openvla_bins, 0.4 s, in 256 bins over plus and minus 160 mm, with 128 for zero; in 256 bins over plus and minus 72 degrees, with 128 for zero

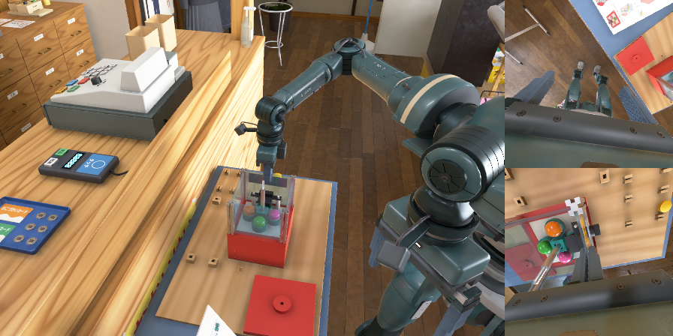R 44 24 1069, -1 79 61, 22 -59 77, 2. L 202 161 496, -1 79 61, -42 -55 72, 110. Base. Camera 876, 1 -79 -61

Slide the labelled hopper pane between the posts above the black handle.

129 128 128 128 128 128 39 128 128 128 128 128 128 255 128 128 128
